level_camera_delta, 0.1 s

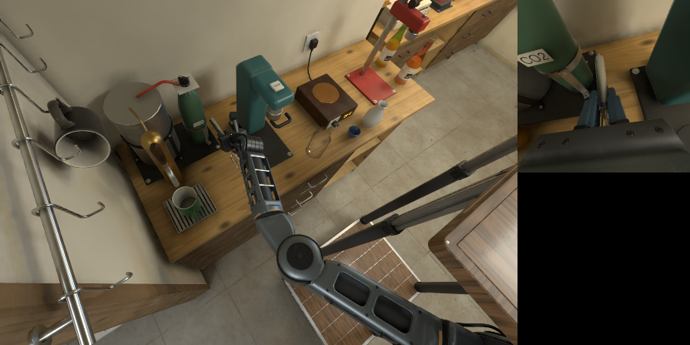R -77 777 522, -43 66 62, 84 4 54, 19. Camera 1749, 7 90 43, 100 -8 0

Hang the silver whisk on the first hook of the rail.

R508479473514506495482
